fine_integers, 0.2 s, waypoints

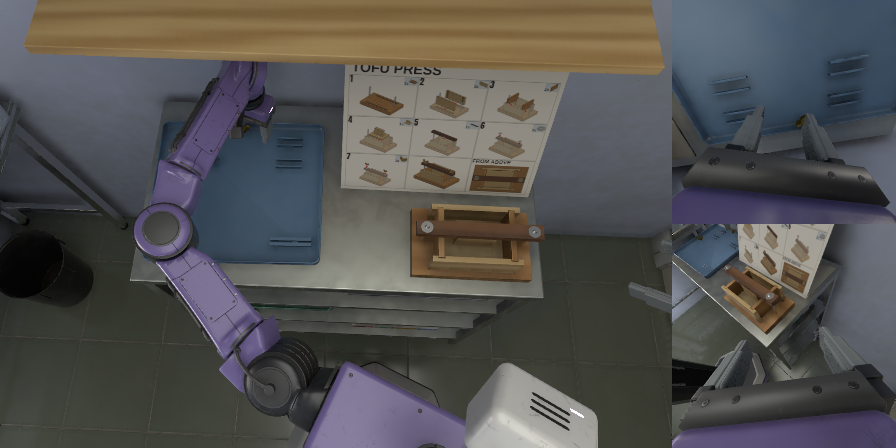R 506 -238 208, 22 73 -64, 96 -29 0, 94. L 500 572 71, -5 6 -100, -10 99 6, 54. Base. Camera 64 145 1048, 31 16 -94, 44 -90 -1
50641,-23810,20797,-19844,-14636,-9232,9400,50027,57219,7149,1507,-30892,-928,5371,0,0,0

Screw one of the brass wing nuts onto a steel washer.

50631,-23811,20801,-19843,-14639,-9229,9400,50566,59959,6539,4510,-30931,-372,5371,0,-1,-3
